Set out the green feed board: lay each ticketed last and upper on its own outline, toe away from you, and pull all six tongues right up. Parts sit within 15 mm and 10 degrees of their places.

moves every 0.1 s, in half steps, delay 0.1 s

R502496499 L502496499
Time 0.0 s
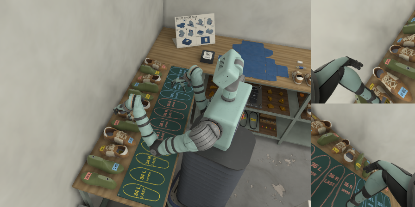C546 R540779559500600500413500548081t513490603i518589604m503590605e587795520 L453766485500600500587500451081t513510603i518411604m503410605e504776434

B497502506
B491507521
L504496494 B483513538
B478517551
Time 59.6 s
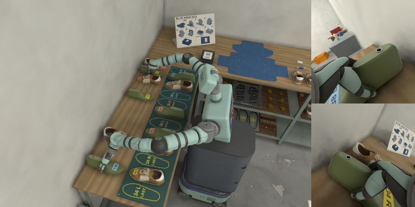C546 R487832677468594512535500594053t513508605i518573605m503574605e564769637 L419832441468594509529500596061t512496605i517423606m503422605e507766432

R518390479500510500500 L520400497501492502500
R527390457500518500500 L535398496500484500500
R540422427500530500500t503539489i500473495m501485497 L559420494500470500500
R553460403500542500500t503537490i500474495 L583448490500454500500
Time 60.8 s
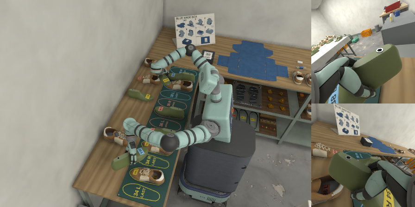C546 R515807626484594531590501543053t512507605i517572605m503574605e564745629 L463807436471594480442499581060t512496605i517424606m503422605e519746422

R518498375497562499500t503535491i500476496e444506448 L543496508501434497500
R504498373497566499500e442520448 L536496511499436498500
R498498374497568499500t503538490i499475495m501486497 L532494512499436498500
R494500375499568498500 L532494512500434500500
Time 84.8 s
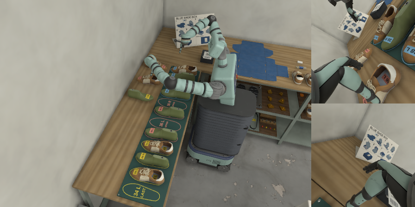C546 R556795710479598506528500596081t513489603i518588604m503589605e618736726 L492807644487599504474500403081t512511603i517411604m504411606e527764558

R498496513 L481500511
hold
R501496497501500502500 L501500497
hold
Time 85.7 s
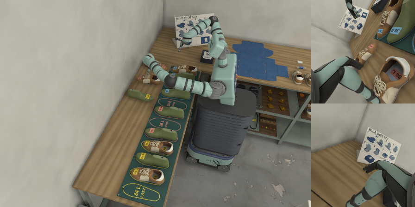C546 R555795715471595508528500596081t513489603i518588604m503589605e621738728 L487807649481598506474501403081t512511603i517411604m504411606e527765563

hold
R501496497
L503498497
hold
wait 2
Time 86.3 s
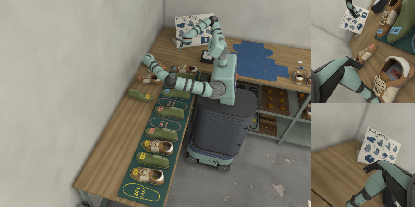C546 R555795714471595508528500596081t513489603i518588604m503589605e621738728 L487807648481598506474501403081t512511603i517411604m504411606e527765563

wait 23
L497520499
L492544501
L492564501498502501500
L494576500
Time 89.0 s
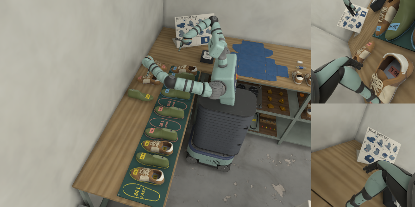C546 R555795714471595508528500596081t513489603i518588604m503589605e621738728 L486812649481598506474501403081t512511603i517411604m504411606e527768564

L497572499501500502500
L501558497
L503544497
L503530497
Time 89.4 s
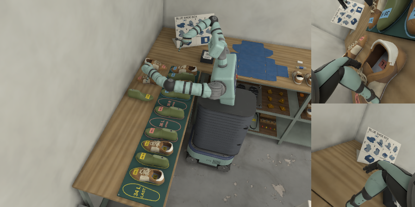C546 R555795714471595508528500596081t513489603i518588604m503589605e621738728 L485830649481598505473500404081t512511603i517411604m504411606e527777566

L503514497
hold
Li501500500
hold
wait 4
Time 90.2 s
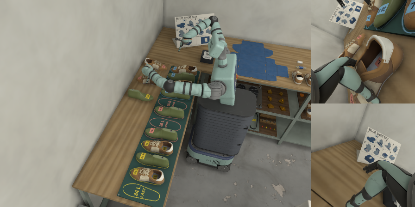C546 R555795714471595508528500596081t513489603i518588604m503589605e621738728 L485833649480598505473500404081t512511603i518410604m504411606e527779566

Li500501500
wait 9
R497498497 L504498499t500493502i500509502m500504500
R492500494 Lt500487502i500515502m500510500
R487500494 L501500497t500487501i500512501m500511499
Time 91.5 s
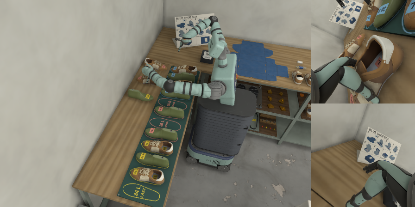C546 R554795714471595508528500596081t513489603i518588604m503589605e621738728 L485833649480598505473500404081t512508604i518416605m504413606e527779566

R483500493 Lt501501500i500499500m500506500
R478502491 Lt501497502i500503501m500499500
R476504492 Lt501492503i499507501m500500501
R473504490500500500500 Lt500493502m500501500
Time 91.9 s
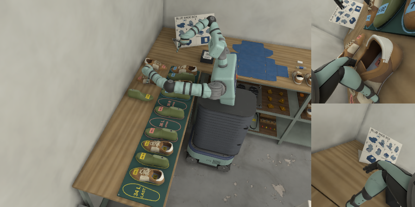C546 R550796713472596508528500596081t513489603i518588604m503589605e616737726 L485833649480598505473500404076t513505605i518418605m504416605e527780566

R471502489 L503494497t500494501i500507501m500503500
R470502487 L503484497t500494501m500503500
R470504487 L503470497
R471504489 L503440497t500494501m500502500
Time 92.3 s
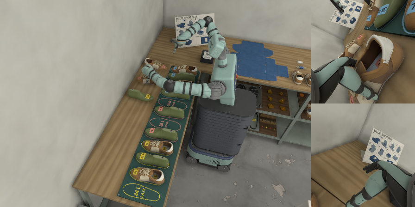C546 R543798711472596508528500596081t513489603i518588604m503589605e610737724 L484831649480598505473500404071t513503605i518421606m504418606e527779566

R471504489 L506414492
R471504489 L512404473t500494501
R471504489 L518412449
R470504487 L522438424
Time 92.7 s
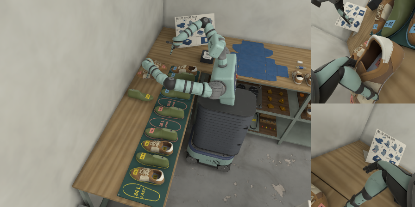C546 R536800709472596508528500596081t513489603i518588604m503589605e603738721 L486814645480598505473500404069t513502605i518421606m504419605e527770562

R470504487 L528464405
R471504489 L531482396t500494501
R471504489 L531494394
R471504489 L531498396499502498500i499505500
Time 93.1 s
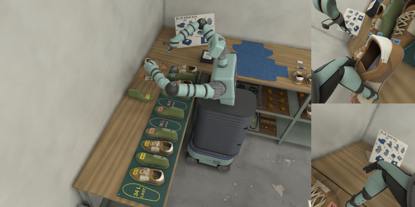C546 R529801707472596508528500596081t513489603i518588604m503589605e596739717 L491807625480598506474500404068t513501606i518422606m504420605e528763540

R471506491 L531498396
R471506491 L533498395
R470504492 L531498396m500501500
R470504492 L531498396
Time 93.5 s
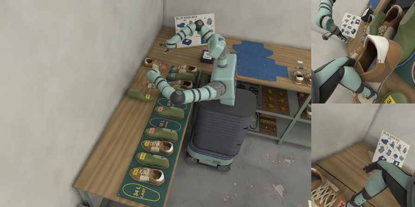C546 R522803705472596508529500596081t513489603i518588604m503589605e590741714 L497807605480598506473500404067t513501606i517422606m504420605e536762519

R471504491 L531498396
R471504491 L531498396i500505500m500501500
R471504491 L534498397
R474506492 L534500397t500495500
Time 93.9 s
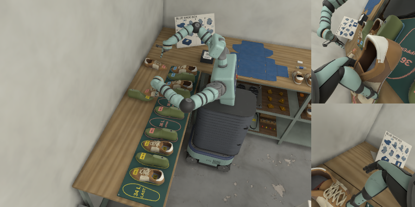C546 R514805703472596508528500596081t513489603i518588604m503589605e585743710 L504807579480598506473500404066t513501606i517423606m504421605e549761501

R476504493 L532498398t500494500
R479502495500500500500 L532498398499502498500m500501500
R481504494 L532498398i500505500
R482504496 L531498396t500494500i500506500m500502500
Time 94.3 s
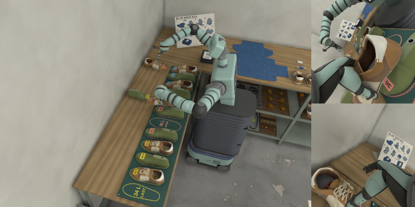C546 R509806701472596508529500596081t513489603i518588604m503589605e580745706 L511808557480598506472501404065t513500605i518423605m504421605e566758489

R484502497 L530496398
R489500498 L528496405
R490500497 L526498412t500493500i500506500m500502499e545494489
R491500499 L522498431
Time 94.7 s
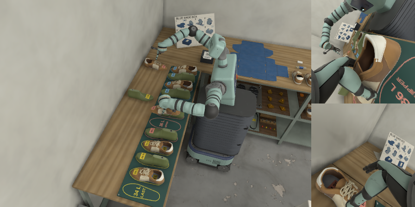C546 R505807700472596508529500596081t513489603i518588604m503589605e577747703 L516807538480598507472501404064t513499605i518424605m504422605e581754484

R496500499 L515496452
L508498476t500492500i500507500m500503500
R501498502
hold
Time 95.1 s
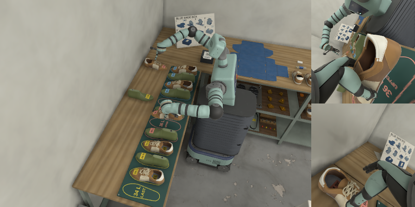C546 R503808700472596508529500596081t513489603i518588604m503589605e576748701 L519808526481598506472501404062t513499605i518425605m504423605e588753483

L503496501t501491500
hold
hold
R505496502 L503496503
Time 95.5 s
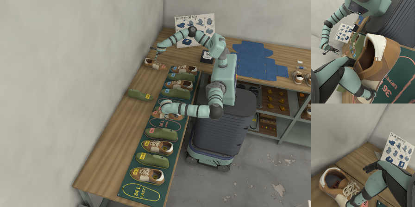C546 R503808700472596508529500596081t513489603i518588604m503589605e576748701 L519808526481598506472500404060t513497604i518426605m504424605e588753483

R506496504
L503494503
Lt500492500i499509500m500504500
hold
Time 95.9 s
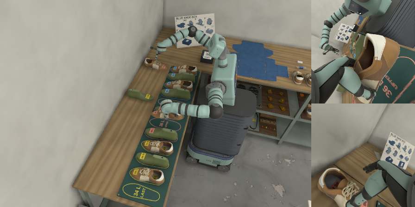C546 R504807700472596508529500596081t513489603i518588604m503589605e576748702 L519807527481598506472500404058t513496604i518426605m504425605e588753483

hold
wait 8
Lt501490500i500507500m499502500
hold
hold
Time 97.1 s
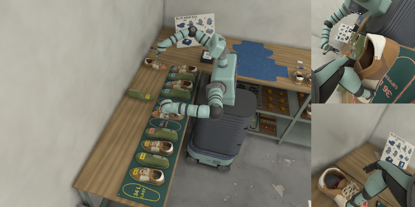C546 R504807700472596508529500596081t513489603i518588604m503589605e576748702 L519807527481598506472500404055t513496604i517429605m504427605e588753483

hold
hold
hold
hold
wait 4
